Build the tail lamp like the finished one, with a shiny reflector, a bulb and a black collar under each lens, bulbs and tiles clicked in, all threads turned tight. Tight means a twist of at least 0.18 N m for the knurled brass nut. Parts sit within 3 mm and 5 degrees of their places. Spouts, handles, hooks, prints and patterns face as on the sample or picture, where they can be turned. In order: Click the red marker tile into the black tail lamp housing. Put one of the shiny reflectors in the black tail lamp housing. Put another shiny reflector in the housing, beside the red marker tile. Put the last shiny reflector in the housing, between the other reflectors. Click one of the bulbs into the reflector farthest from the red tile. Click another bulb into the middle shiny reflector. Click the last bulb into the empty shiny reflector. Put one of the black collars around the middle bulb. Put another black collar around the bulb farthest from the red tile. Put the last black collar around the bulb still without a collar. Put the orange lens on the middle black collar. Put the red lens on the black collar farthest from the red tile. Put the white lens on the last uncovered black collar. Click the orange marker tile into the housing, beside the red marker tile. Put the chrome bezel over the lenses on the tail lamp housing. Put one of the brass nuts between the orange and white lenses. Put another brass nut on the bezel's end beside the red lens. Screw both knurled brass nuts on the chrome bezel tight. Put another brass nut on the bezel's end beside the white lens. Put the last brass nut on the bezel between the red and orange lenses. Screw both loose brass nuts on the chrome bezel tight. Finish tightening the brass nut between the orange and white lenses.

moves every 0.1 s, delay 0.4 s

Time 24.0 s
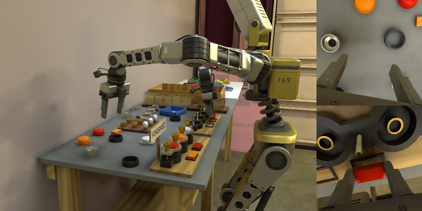C513 R571595607521598496531497595049e575514674 L455572513480597512550500587070e530508475

L484518481500466503500e492510510
L486517482499468503500e493512510
L488516483499471503500
L491511487499478502500
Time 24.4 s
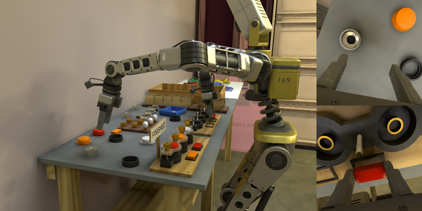C513 R571595607521598496531497595049e575514674 L447580504473596499495500600070e528512476

L494507492500487501500
L497503497500494500500
hold
hold
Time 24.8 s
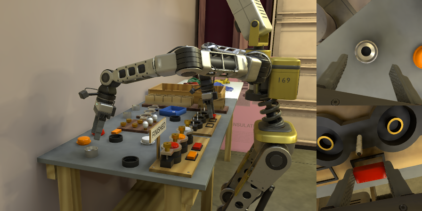C513 R571595607521598496531497595049e575514674 L443586497472595487459500591070e524516481

hold
R500501500
R500503501501501501500
R501505501
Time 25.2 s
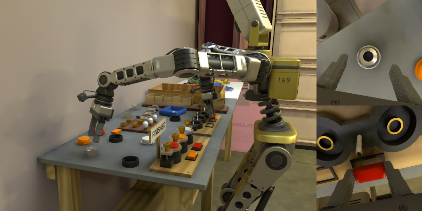C513 R571595607521598496531497595049e575514674 L442587497473595486456500590070e524517483

R501505500
R500505500
R500504500
R499503500
R498501499
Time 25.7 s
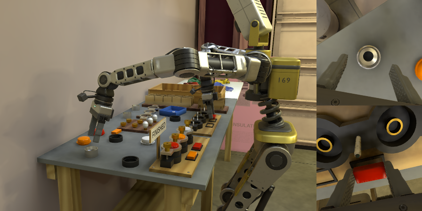C513 R571596607520598497532496595049e574515674 L442587497473595486456500590070e524517482

R497501499
R497501499
R497501499500500502500
R498501499499500504500
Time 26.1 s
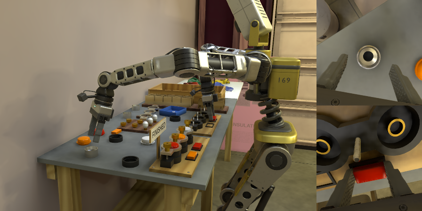C513 R571598607520598497532496595049e574516674 L442587497473595486456500590070e524517482

R498502499499500506500
R498502499499500506500
R499502500499500505500
R500503500
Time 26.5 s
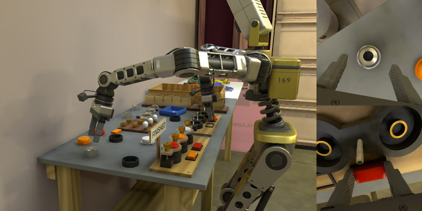C513 R571598607518598497532497595049e574516674 L442587497473595486456500590070e524517482

R500503500
hold
hold
R500501500
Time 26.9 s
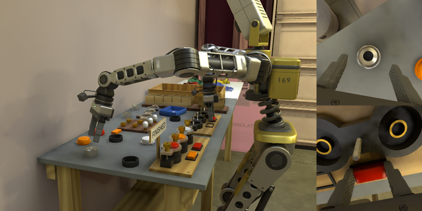C513 R571599607514599496532499595049e575516675 L442587497473595486456500590070e524517482

R500499500
R500498500
hold
hold
R500500500500500500500
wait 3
R500500500500500500521 L499505499
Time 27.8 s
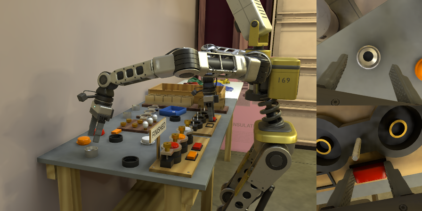C513 R571599607514599496532499595049e575516675 L442587497473595486456500590070e524517482

L498511498
L497516498
L495519498
L495518498
L496515498
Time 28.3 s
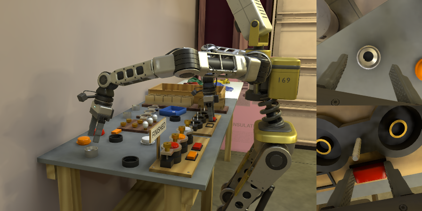C513 R571598607514599496532499595070e575516675 L442588497473595486456500590070e523518483

L497509499
hold
hold
L500500500500500501474
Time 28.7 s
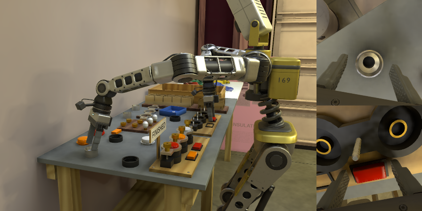C513 R571599607514599496532499595070e575516675 L440596496473595486456500590070e522523486

hold
hold
hold
hold
